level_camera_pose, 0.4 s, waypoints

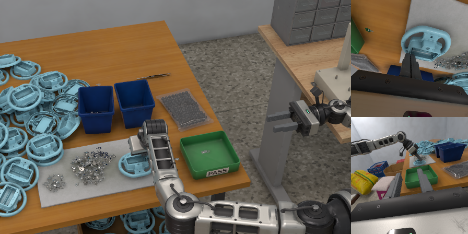R 334 1170 1296, -96 0 -29, -29 -1 96, 38. L -52 1257 1250, -15 87 48, -95 0 -30, 1. Camera 1304, 2 66 75, 100 -3 0
R583792574404500471471499596038 L487814563485587548405500470001

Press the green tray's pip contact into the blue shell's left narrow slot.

L486815562491586550405508470000
